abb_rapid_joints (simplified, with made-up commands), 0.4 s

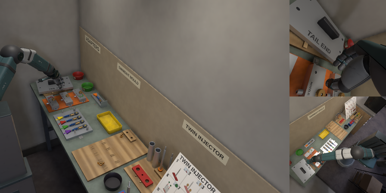R joints 47 49 86 5 -29, 523 -501 104, -13 -29 -95, 91 -41 0, 34, tips 15 22 124, 21 71 125, 4 72 125. Torso joints 628. Base. Camera -929 -78 1069, 63 -53 -57, -58 -81 12
MoveAbsJ [47.0,48.7,85.7,5.1,-29.0], v10, fine, tool0;
g_MoveTo 34.2;
Set_thumb [14.9,22.2,124.4];
Set_index [21.0,71.2,125.3];
Set_middle [3.8,71.6,125.1];
Set_torso [628.4];
Set_base [0.0,0.0,0.0];

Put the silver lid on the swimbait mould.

MoveAbsJ [40.9,61.6,60.2,17.1,-29.0], v300, fine, tool0;
Set_thumb [15.4,22.3,124.9];
Set_index [20.9,72.0,125.7];
Set_middle [3.9,71.2,125.2];
Set_base [0.1,0.0,0.0];
